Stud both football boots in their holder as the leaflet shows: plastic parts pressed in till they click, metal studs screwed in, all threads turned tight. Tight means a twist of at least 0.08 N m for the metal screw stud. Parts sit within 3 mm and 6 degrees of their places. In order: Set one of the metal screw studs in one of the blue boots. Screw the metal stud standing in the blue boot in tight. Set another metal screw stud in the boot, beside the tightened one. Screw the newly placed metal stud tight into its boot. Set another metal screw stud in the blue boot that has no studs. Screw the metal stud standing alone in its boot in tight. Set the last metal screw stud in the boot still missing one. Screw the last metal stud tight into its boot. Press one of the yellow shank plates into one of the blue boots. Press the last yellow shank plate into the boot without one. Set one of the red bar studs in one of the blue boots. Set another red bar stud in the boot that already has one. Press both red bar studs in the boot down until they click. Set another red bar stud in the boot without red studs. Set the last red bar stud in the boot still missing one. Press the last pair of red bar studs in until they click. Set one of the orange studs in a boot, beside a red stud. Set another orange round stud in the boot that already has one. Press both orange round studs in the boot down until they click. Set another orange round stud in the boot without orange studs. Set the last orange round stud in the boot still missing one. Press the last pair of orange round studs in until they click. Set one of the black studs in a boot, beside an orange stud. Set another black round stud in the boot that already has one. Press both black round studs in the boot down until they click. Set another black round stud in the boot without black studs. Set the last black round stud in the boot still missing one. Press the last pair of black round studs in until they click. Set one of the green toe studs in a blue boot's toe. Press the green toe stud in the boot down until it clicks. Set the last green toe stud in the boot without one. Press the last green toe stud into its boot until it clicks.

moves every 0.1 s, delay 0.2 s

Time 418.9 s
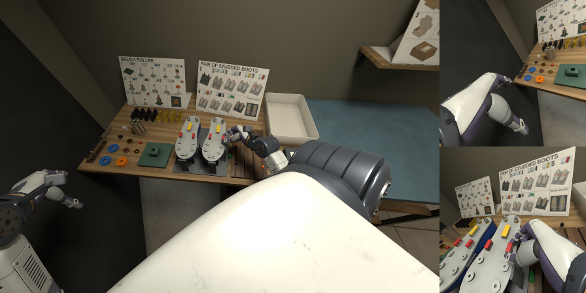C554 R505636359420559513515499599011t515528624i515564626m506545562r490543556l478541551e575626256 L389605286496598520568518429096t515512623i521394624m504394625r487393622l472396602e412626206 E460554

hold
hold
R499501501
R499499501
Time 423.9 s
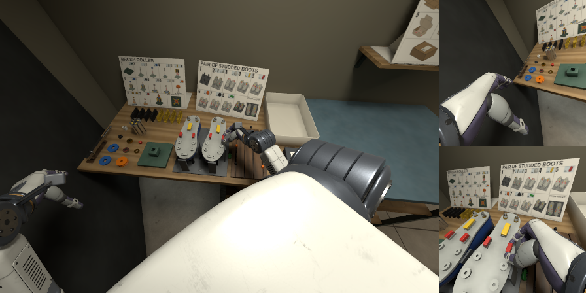C554 R505636359433574511515498599011t515528624i515563626m506545562r490543556l478541551e574628261 L389605286496598520568518429096t515512623i521394624m504394625r487393622l472396602e412626207 E460554

hold
hold
R500500500
hold
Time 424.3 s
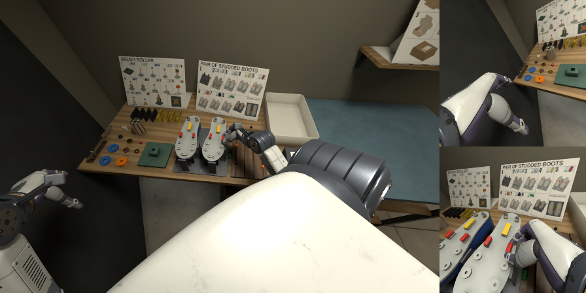C554 R504636359433574511515498599011t515528624i515564626m506545562r490543556l478541551e574628261 L389605286496598520568518429096t515512623i521394624m504394625r487393622l472396602e412626207 E460554

hold
hold
hold
hold
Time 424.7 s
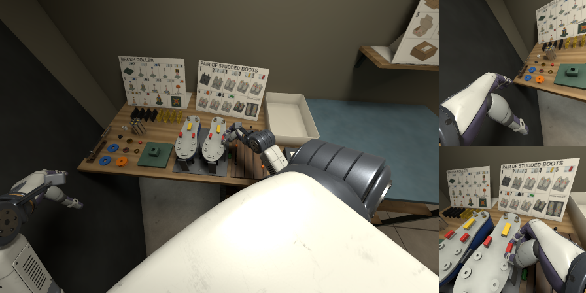C554 R505636359434574511515498599011t515528624i515563626m506545562r490543556l478541551e574628261 L389605286496598520568518429096t515512623i521394624m504394625r487393622l472396602e412626207 E460554

R500500499
R500498499
hold
hold
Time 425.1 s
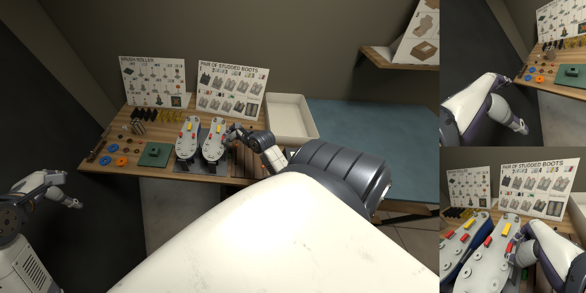C554 R505636359434574511515498599011t515528624i515564626m506545562r490543556l478541551e574628261 L389605286496598520568518429096t515512623i521394624m504394625r487393622l472396602e412626207 E460554

hold
R500498500
R500497500500500501500
R501498500501501504500
